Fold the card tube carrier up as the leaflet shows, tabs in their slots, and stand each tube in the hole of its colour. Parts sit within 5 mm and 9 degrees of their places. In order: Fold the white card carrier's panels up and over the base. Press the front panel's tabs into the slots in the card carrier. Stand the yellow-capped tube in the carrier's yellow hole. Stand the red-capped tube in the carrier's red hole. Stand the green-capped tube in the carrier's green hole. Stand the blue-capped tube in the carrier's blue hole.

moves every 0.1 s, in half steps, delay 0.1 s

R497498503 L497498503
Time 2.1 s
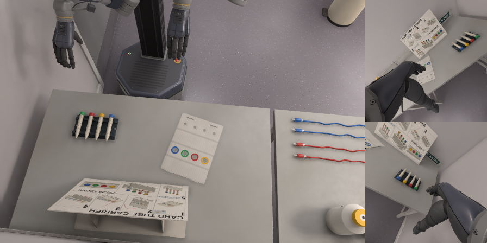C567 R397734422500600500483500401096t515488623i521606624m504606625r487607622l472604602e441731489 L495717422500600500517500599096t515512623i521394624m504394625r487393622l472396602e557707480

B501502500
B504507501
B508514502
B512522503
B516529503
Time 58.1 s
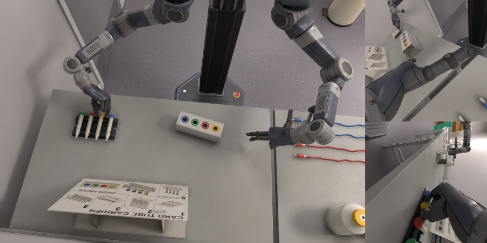C567 R415783379493571430600500490008t515530625i515564626m506543574r490540566l479539559e438748474 L597777348507600498595493469064t623481541i521458564m504347602r484364602l483460555e652735404

Rt501514495m500500497r500500497
Rt501515496i502486496m500500497r500500497l501500498
Rm500500497r500500497l501501498
Rm500500497l501501498
Rm500500497r500500497l500500498
R502492501m500500497l500500498
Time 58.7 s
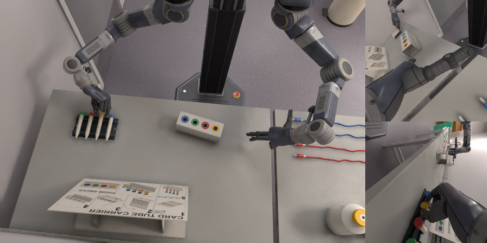C567 R415783379493571430600500490007t515531624i515563625m507544569r490540561l479540555e438748474 L597777348507600498595493469064t623481541i521458564m504347602r484364602l483460555e652735404

R503468503503502497500m500500497r500501497l500500498e490484502
R510442501508506494500e485474506
R534430500513510488500m500500497l500501498e487476510
R562428498518514481500e491482513
R584440497522518480500m500501498r500501499e496488515
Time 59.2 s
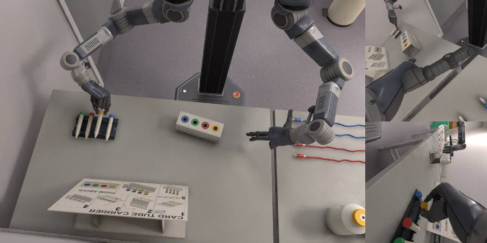C567 R418773378494575434599496486007t515531624i515563625m507544565r490541557l479541552e435744475 L597777348507600498595493469064t623481541i521458564m504347602r484364602l483460555e652735404

R593454495524520478500e498492512
R596462495524520478500e498492506
R595464494524518478500r499502499e494490498
R591466491524518478500e489486491
R590464490524520478500e485482484
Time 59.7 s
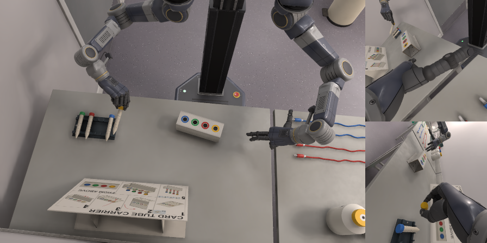C567 R443761378500589453593483466007t515531624i515563625m507545563r490542556l478541551e434741478 L597777348507600498595493469064t623481541i521458564m504347602r484364602l483460555e652735404

R588464488525520477500e483480480
R587466487524520475500e482478472
R584468485522520477500e482476466
R581468485524520478500e481474460
R580470484524520478500e483472455
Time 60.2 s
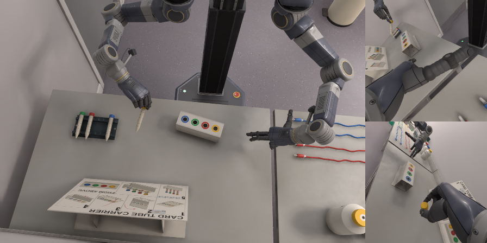C567 R467752374512596474580475445007t515531624i515563625m507545563r490543556l478541551e429735472 L597777348507600498595493469064t623481541i521458564m504347602r484364602l483460555e652735404

R580472484524520478500e485472450
R578472482525520477500e486472449
R574474481524520475500e490472447
R572476480522520477500
R571478481524520478500 L500500503
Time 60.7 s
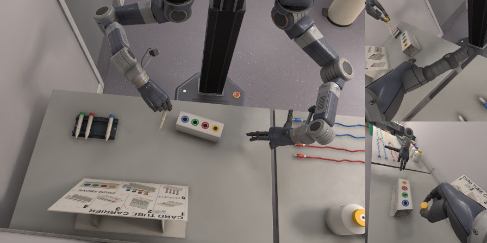C567 R489745370529595493562475426007t515531624i515563625m507545563r490543556l478541551e425726458 L597777348507600498595493469064t623481541i521458564m504347602r484364602l483460555e652735404

R569478480524518478500
R568480479524518478500e500476445
R566482480524520478500e503476447
R564484481524520478500e506480450
R564488481524520478500e510482448
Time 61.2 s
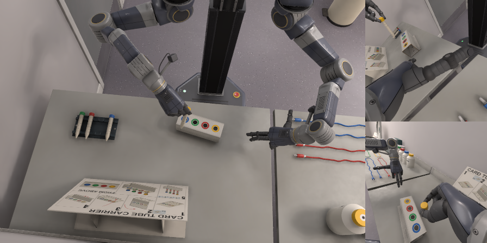C567 R509739364548588507544483412007t515531624i515563625m507545563r490543556l478541551e425720443 L597777348507600498595493469064t623481541i521458564m504347602r484364602l483460555e652735404

R565492482524520478500e513484448
R571500484522520480500e517488446
R574508487521518481500e520492446
R567512492516514485500e519494453
R551514496509510489500e517498465
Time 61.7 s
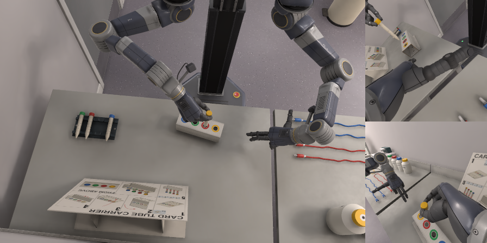C567 R528738360566574515525498403007t515531624i515563625m507545563r490543556l478541551e429716428 L597777348507600498595493469064t623481541i521458564m504347602r484364602l483460555e652735404

R528510501
hold
hold
hold
hold
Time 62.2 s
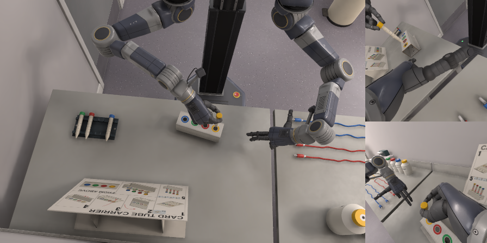C567 R536740359570570515521501402007t515531624i515563625m507545563r490543556l478541551e431715423 L597777348507600498595493469064t623481541i521458564m504347602r484364602l483460555e652735404

R499514502
R499530502
R500544503
R500552503e505528504
R500556503e503526505
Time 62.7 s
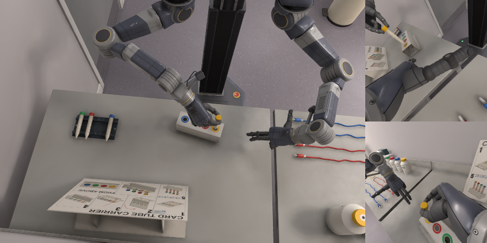C567 R536746359570570516521501402007t515531624i515563625m507545563r490543556l478541551e432719424 L597777348507600498595493469064t623481541i521458564m504347602r484364602l483460555e652735404

R499558502e502526507
R499548502e505524504
R500532503e505522504
R500514503e503508500
Re501502498
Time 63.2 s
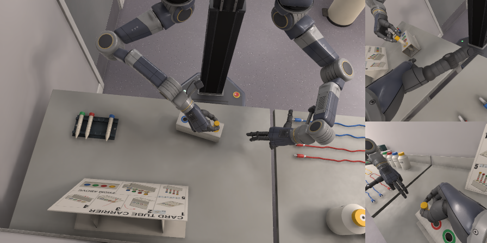C567 R536760359570570515521501402007t515531624i515563625m507545563r490543556l478541551e433726426 L597777348507600498595493469064t623481541i521458564m504347602r484364602l483460555e652735404

hold
hold
Rt501507498i501492498
Rt499500500i500499500
Rt500498500i500501500
Rt500498500i500503500
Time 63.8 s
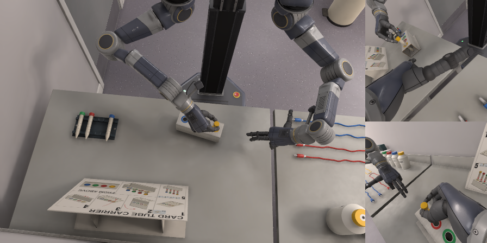C567 R536760359570570515521501402009t514530625i515564626m507545563r490543556l478541551e433726426 L597777348507600498595493469064t623481541i521458564m504347602r484364602l483460555e652735404

Rt501497500i500504500
Rt501496500i500504500m500500502r500499502l500499502
Rm500499507r501497503l501497503
Ri500501500m500498507r500499505l501498505
Rm500498505r500499503
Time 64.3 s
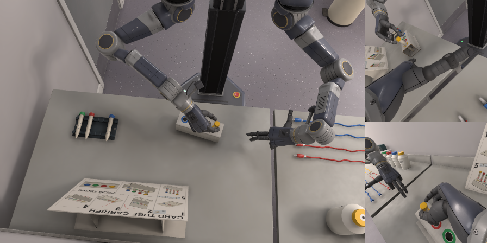C567 R536760359570570515521501402016t515525625i515569626m507544567r490541558l479539553e433726426 L597777348507600498595493469064t623481541i521458564m504347602r484364602l483460555e652735404

Rm500499504r500500502l500500502
Rr500500502l500500502
Rr500500502
R492490501m499501502r500500502
R477470499r500500502l501500502
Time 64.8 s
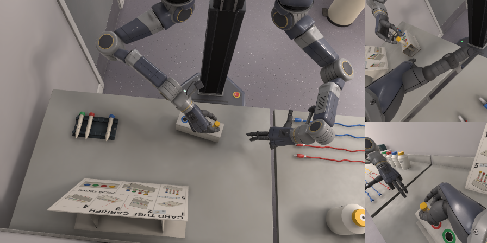C567 R536760359570570515521501402015t515525625i515569626m507542572r490541563l478539557e433726426 L597777348507600498595493469064t623481541i521458564m504347602r484364602l483460555e652735404

R456462499496496505500r500500502
R437470507488490511500r500500502
R423484513481486516500l500500501e479496553
R419496518479482519500r500499501e481500557
R418500520478482520500
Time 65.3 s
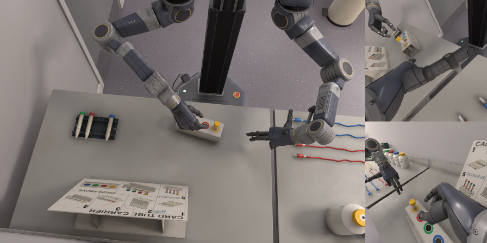C567 R520754360562578513529493404016t515525625i515569626m506543574r490541565l479539559e428724435 L597777348507600498595493469064t623481541i521458564m504347602r484364602l483460555e652735404

R419502518478482520500
R421504519478480520500
R419504521476480522500e497512550
R418504520476482522500e497508550
R418504520478482520500e501510545
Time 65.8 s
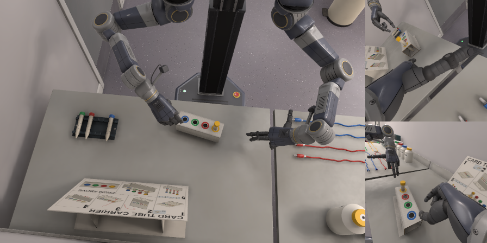C567 R496755364544590504547480414016t515525625i515569626m506543574r490540566l479539560e426727451 L597777348507600498595493469064t623481541i521458564m504347602r484364602l483460555e652735404

R421504519478480520500e503512542
R421504519476482522500e505512541
R419504521476482522500e506512539
R419506521479482522500e506510534
R419506521479480522500e507510529
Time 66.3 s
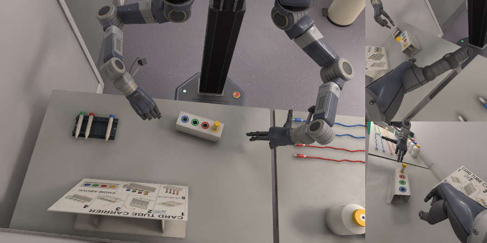C567 R476756368528595490563474427016t515525625i515569626m506543574r490540566l479539560e427731464 L597777348507600498595493469064t623481541i521458564m504347602r484364602l483460555e652735404

R421506522478480520500e508510528
R419504521478482520500e508510525
R419504521476482522500e507510522
R419506521476482522500e507508516
R419506521478482520500e507506514
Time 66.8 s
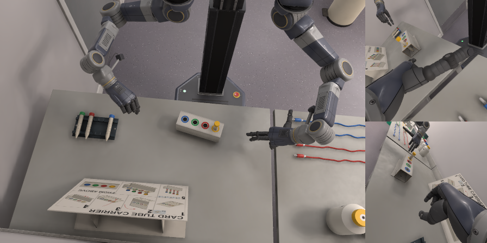C567 R450758373511595471581475447016t515525625i515569626m506543574r490540566l479539560e429734472 L597777348507600498595493469064t623481541i521458564m504347602r484364602l483460555e652735404

R419506521478482520500e505504510
R419508521478482523500e504504508
R419508521478482523500e502502504
R419508521478482520500
R421512522478480520500
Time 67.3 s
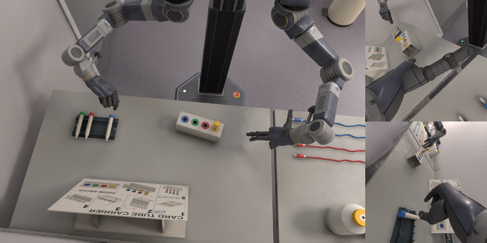C567 R427760378500588452593482467016t515525625i515569626m506543574r490540566l479539560e431736476 L597777348507600498595493469064t623481541i521458564m504347602r484364602l483460555e652735404

R425520520476480522500e498500496
R432532518476482522500
R439546516479484522500
R453550512482486519500
R468544510486488514500
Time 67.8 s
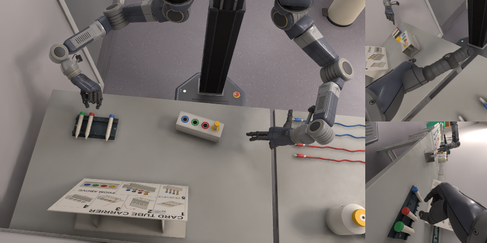C567 R408769382494575434599495485016t515525625i515569626m506543574r490540566l479539560e431738474 L597777348507600498595493469064t623481541i521458564m504347602r484364602l483460555e652735404

R482530506492492509500
hold
R500500503499500502500
hold
hold
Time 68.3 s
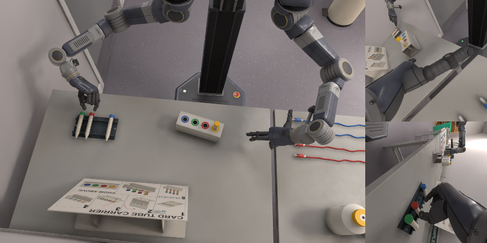C567 R404774383493571430600500490016t515525625i515569626m506543574r490540566l479539560e432740472 L597777348507600498595493469064t623481541i521458564m504347602r484364602l483460555e652735404

R501516490
R500534482e500504482
R502540486e500506484
R502534494
R503520500
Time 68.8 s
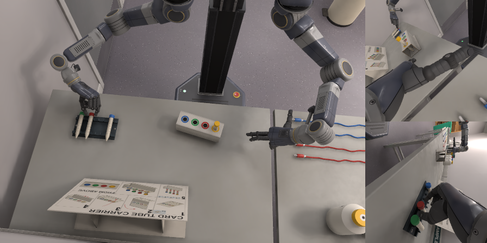C567 R404781380493571430600500490016t515525625i515569626m506543574r490540566l479539560e432741470 L597777348507600498595493469064t623481541i521458564m504347602r484364602l483460555e652735404

hold
hold
hold
Rt500505500i500494500
Rt500506500i500493500
Rt500506500i500493500
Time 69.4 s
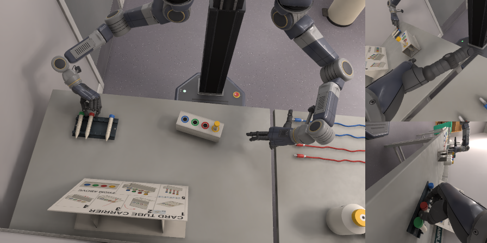C567 R404783379493571430600500490014t515526625i515568626m506543574r490540566l479539560e433742469 L597777348507600498595493469064t623481541i521458564m504347602r484364602l483460555e652735404

Rt500505500i501495500
Rt500503499i501494498
Rt501509497i502489496m500500498r500501498l500501498
Rt501514495i502484494m500500497r500500497l501500497
Rt501515495m500500497r500500497l501500497
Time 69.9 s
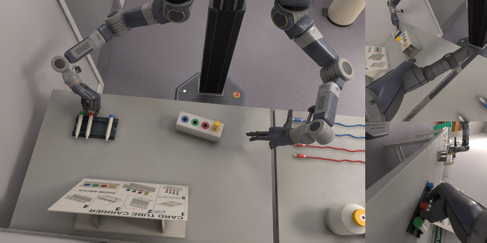C567 R404783379493571430600500490008t515530625i516563626m506543574r490540566l479539560e433742469 L597777348507600498595493469064t623481541i521458564m504347602r484364602l483460555e652735404

Rm500500497r500500497l501501497
Rm500500497r500500497l501500497
Rm500500497r500500497l500500498
Rm500500497r500500497l500500498
R502494501
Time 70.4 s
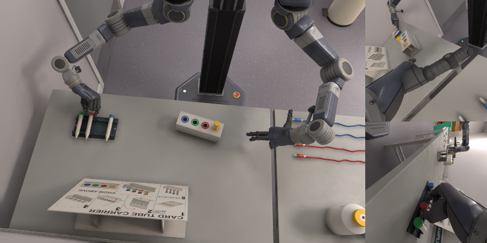C567 R404783379493571430600500490007t515531624i515562625m506544568r490540560l479539554e433742469 L597777348507600498595493469064t623481541i521458564m504347602r484364602l483460555e652735404

R504470501504502498500t502514496m500500497r500501498l500501498
R510442501507506495500
R534428500512512489500m500500497r500501498
R564428499520516483500e496482526
R585440499522518480500m500501498r499501499l500501499e499486528
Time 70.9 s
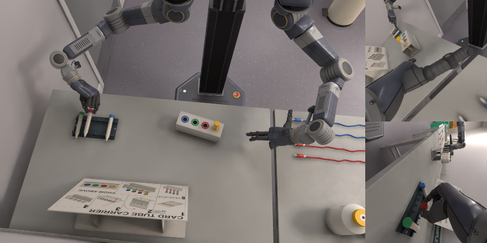C567 R407773379493575434599496485007t516530624i515562625m506544564r490541557l479540552e432740472 L597777348507600498595493469064t623481541i521458564m504347602r484364602l483460555e652735404

R596456498524518478500e503494524
R596464495524518478500e503498515
R593466495524520478500r500502499e499494510
R593466492522520477500e496490505
R591466491522520477500e493484496
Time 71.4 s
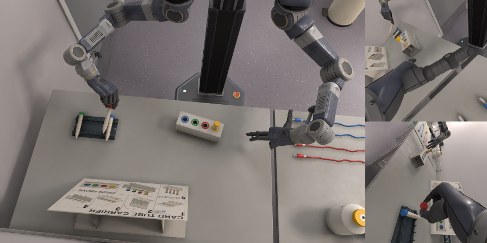C567 R429762379498587451593484468008t516530624i515562625m506545562r490542556l478541551e432737478 L597777348507600498595493469064t623481541i521458564m504347602r484364602l483460555e652735404

R590466490525520477500e489482488
R587468490525520477500e486478483
R584468487524518478500e484476476
R583468486524518478500e483474470
R581470485522520477500e485474469
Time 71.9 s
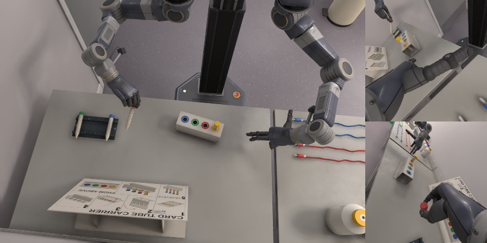C567 R456753376511596474580476445008t516530624i515562625m506545562r490543556l478541551e429731475 L597777348507600498595493469064t623481541i521458564m504347602r484364602l483460555e652735404

R580472484522520477500
R578472482524520478500
R575474482524520478500
R572476483524520478500e488470458
R572478483524520478500e489466457
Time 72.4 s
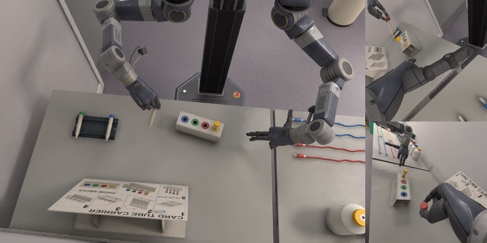C567 R479745372528596493563476426008t516530624i515562625m506545562r490543556l478541551e425724464 L597777348507600498595493469064t623481541i521458564m504347602r484364602l483460555e652735404

R571480481524520478500
R568482482524520478500
R566484480524520478500
R565486482522520477500e502472452
R567488483524522478500e501472456
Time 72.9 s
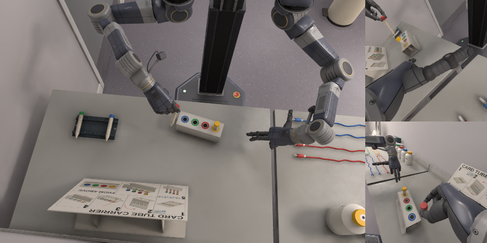C567 R498740367547588507544484411008t516530624i515562625m506545562r490543556l478541551e423717451 L597777348507600498595493469064t623481541i521458564m504347602r484364602l483460555e652735404

R567492483524522478500e506478450
R573500486522520480500e510484445
R574508490521518481500e513486448
R566514493514512486500e512488455
R551516499509508489500e511492465
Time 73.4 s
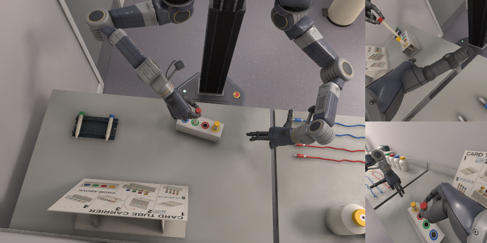C567 R518739362565575515525498403008t516530624i515562625m506545562r490543556l478541551e425711438 L597777348507600498595493469064t623481541i521458564m504347602r484364602l483460555e652735404

R527510502
hold
hold
hold
hold
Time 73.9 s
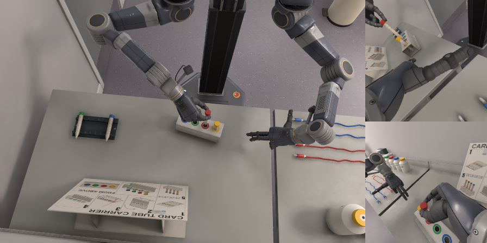C567 R525741362569571516521501402008t516530624i515562625m506545562r490543556l478541551e427709433 L597777348507600498595493469064t623481541i521458564m504347602r484364602l483460555e652734404

R500514500500502497500
R497530500
R497544500500500497500
R499552502
R500556503e504528501
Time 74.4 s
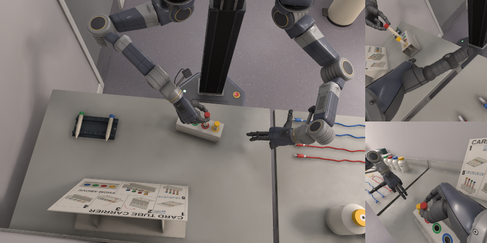C567 R525747362570570515521501402008t516530624i515562625m506545562r490543556l478541551e427714434 L597777348507600498595493469064t623481541i521458564m504347602r484364602l483460555e652734404

R500552503
R500542503
R500530503
R500514503
R500502503
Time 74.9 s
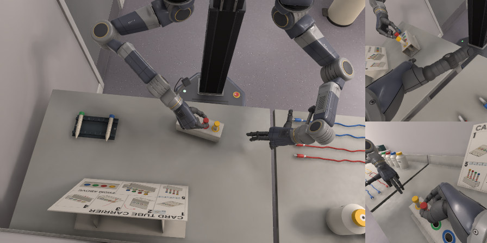C567 R525760362570570516521501402008t516530624i515562625m506545562r490543556l478541551e428722435 L597777348507600498595493469064t623481541i521458564m504347602r484364602l483460555e652735404

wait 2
Rt500507498i501493498
Rt499500500i500499500
Rt500499500i500501500
Rt501498500i500503500
Rt501497500i500504500
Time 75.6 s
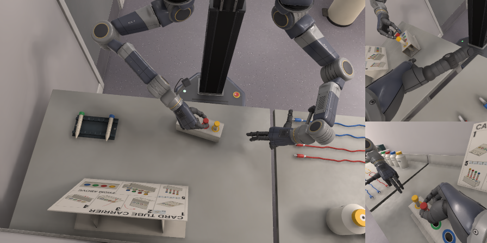C567 R525760362570570516521501402010t515529624i515563626m506545562r490543556l478541551e428722435 L597777348507600498595493469064t623481541i521458564m504347602r484364602l483460555e652735404

Rt500497500
Ri500503500m500500502r500499502l500499502
Rm500498507r500498506l501498505
Rm500498508r500499504l500499504
Rm500500506r500497504
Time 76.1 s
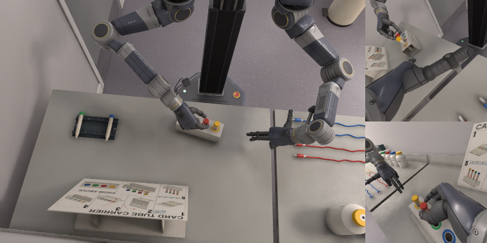C567 R525760362570570515521501402015t515525624i515568626m506544565r490542558l478540553e428722435 L597777348507600498595493469064t623481541i521458564m504347602r484364602l483460555e652735404

Rm500501504r500498504l500500502
Rm500501503
R492488501
R477470496m500500502r500500502l500500502
R456464499496496505500
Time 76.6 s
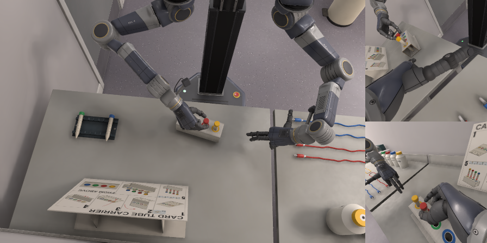C567 R525759362570570516521501402016t515525624i515569626m506544573r490540564l478540557e428722436 L597777348507600498595493469064t623481541i521458564m504347602r484364602l483460555e652735404

R435472505488490511500r500501501e489496538
R422484512481486516500r500501501l501500501e490504549
R419494515479482519500e493514552
R419500518478482520500e497516550
R419502518478482520500e498514548
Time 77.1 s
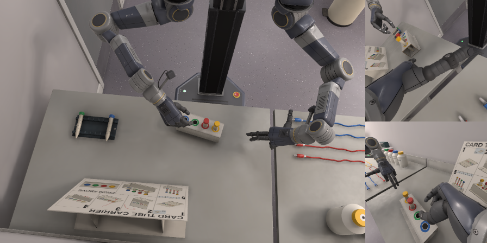C567 R507754363561579513530492405015t515525624i515569626m506543574r490540566l479540559e425722447 L597777348507600498595493469064t623481541i521458564m504347602r484364602l483460555e652734404

R421504519478480520500e501514543
R420504516476480522500e502514538
R420504516476482522500e503512537
R421502519478482520500e504512535
R421502519478480520500e505510531
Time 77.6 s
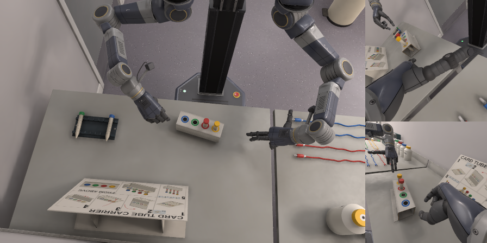C567 R484755367543590503549480415015t515525624i515569626m506543574r490540566l479540559e425726460 L597777348507600498595493469064t623481541i521458564m504347602r484364602l483460555e652735404

R421504519476480522500e505508528
R419504518476482522500e506510526
R421506519478482520500e506510524
R421506519478482520500e506508518
R419504521476482522500e506508515
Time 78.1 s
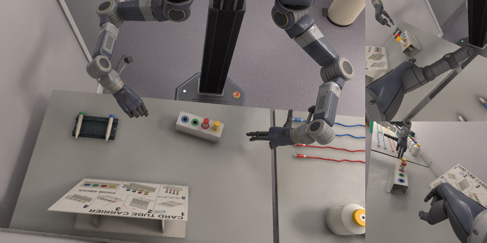C567 R461757371525596488567474430015t515525624i515569626m506543574r490540566l479540559e427729469 L597777348507600498595493469064t623481541i521458564m504347602r484364602l483460555e652734404

R419504521476480522500e505506512
R421506519479480522500e504504508
R419506518479482522500e502504507
R419506518476482522500e502504504
R419506521476482522500e500500500
